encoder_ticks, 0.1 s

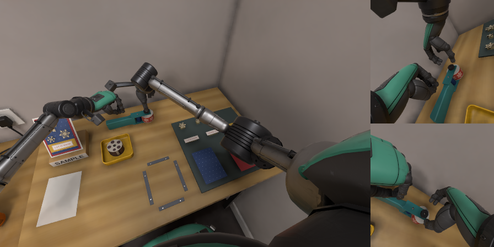R joints 50 11 -43 75 13 -75 41, 630 -68 95, 0 0 -100, 100 -6 0, 47, tips 15 16 124, 24 78 125, 7 78 126, -10 40 66, -22 39 60. L joints 48 26 -48 76 65 -38 -22, 625 36 92, 24 -25 -94, -65 68 -35, 0, tips 16 -45 122, 25 -52 126, 5 -49 124, -10 -42 57, -22 -41 52. Torso joints 287. Base. Camera 110 -30 558, 59 -26 -76, -37 -93 3
2615,2176,1564,2896,2193,1197,2515,47,15,16,124,24,78,125,7,78,126,-10,40,66,-22,39,60,2594,2340,1498,2909,2783,1617,1800,0,16,-45,122,25,-52,126,5,-49,124,-10,-42,57,-22,-41,52,287,0,0,2048

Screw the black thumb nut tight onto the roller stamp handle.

2611,2179,1565,2908,2192,1190,2516,47,15,15,124,24,78,125,7,79,125,-10,40,66,-21,39,60,2593,2340,1498,2908,2783,1618,1800,0,15,-43,123,24,-49,125,5,-49,124,-10,-42,60,-21,-41,54,287,0,0,2048
